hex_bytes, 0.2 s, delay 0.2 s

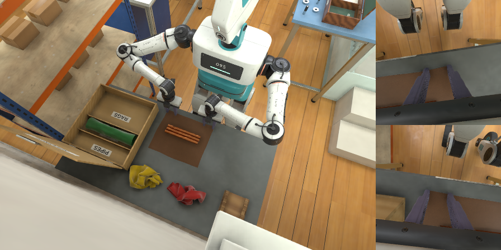R -119 1169 608, 0 100 0, 92 0 -38, 42. L 99 1169 518, 0 100 0, 92 0 -39, 42. Base. Camera 1983, -2 91 41, 100 2 0

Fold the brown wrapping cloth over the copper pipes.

7FF8117F3800800800BFE7F87EC80C7FA817801C96800800800
